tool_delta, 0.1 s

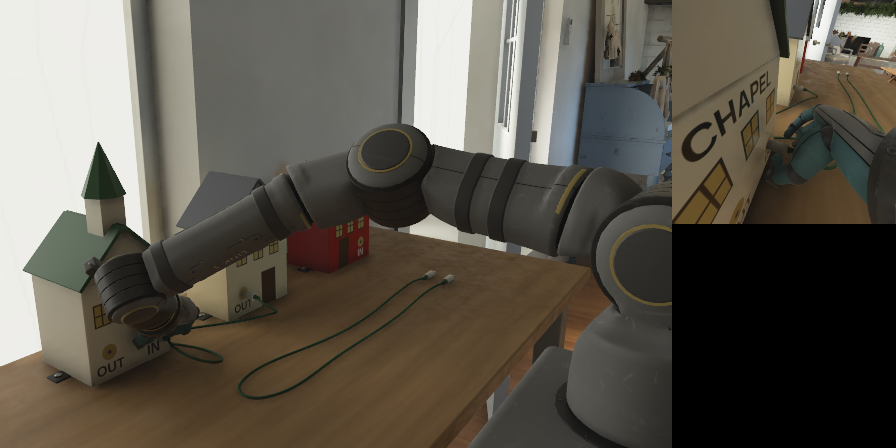R -248 384 776, -46 79 41, 67 0 75, 17, tips 13 18 90, 14 59 91, 6 37 59. Base. Camera 1181, 0 27 96, 100 0 0

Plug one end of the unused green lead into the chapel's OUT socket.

R490502473500500500498t501501500i500500500m500500503 B500500500
